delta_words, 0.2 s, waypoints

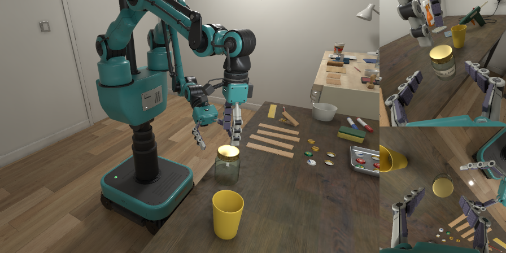R 121 326 601, 0 100 0, -7 0 100, 90. L 99 400 662, 32 42 -85, -94 0 -35, 106. Camera 499, 0 45 89, 100 0 0

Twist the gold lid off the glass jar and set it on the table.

R down 14 away 1 L right 7 down 17 near 21
